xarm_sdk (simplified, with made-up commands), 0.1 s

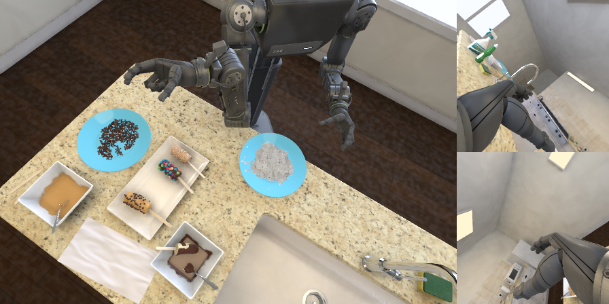R 383 -497 462, 72 -68 17, -68 -73 -2, 70, tips 13 -3 104, 20 78 105, 5 82 105, -9 33 56, -18 33 50. L 460 27 226, 45 -88 13, -88 -46 -9, 81, tips 13 10 103, 18 -89 104, 3 -89 105, -11 -90 102, -24 -88 86. Camera 712 -442 870, -36 18 -92, 23 97 10
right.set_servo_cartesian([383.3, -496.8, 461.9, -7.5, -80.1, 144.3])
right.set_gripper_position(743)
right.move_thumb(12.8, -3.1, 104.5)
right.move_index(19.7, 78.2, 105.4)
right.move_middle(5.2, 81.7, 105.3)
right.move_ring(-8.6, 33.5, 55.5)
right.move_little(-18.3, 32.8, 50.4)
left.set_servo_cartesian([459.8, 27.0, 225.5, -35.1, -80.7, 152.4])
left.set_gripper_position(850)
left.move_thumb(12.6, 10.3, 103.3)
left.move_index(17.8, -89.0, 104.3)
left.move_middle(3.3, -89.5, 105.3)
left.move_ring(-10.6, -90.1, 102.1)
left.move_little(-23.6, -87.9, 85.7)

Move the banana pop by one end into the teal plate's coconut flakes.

right.set_servo_cartesian([431.5, -485.4, 479.4, 30.1, -78.5, 108.4])
right.set_gripper_position(562)
right.move_thumb(12.8, 5.6, 104.4)
right.move_index(19.7, 71.6, 105.6)
right.move_middle(5.2, 73.5, 105.3)
right.move_ring(-8.6, 33.5, 55.2)
right.move_little(-18.1, 32.8, 50.2)
left.set_servo_cartesian([460.0, 27.0, 225.4, -35.1, -80.7, 152.3])
